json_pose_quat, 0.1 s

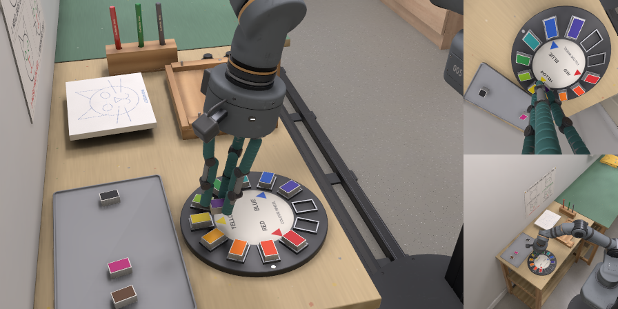R 575 67 801, 21 0 -98, -98 5 -21, 24. Camera 690 660 1321, -18 -79 -59, -98 22 0
{"arm": {"position": [0.575, 0.067, 0.801], "rotation": [0.075, -0.686, 0.720, -0.074], "gripper": 0.024}}

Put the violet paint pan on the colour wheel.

{"arm": {"position": [0.511, 0.065, 0.800], "rotation": [0.070, -0.690, 0.718, -0.067], "gripper": 0.022}}
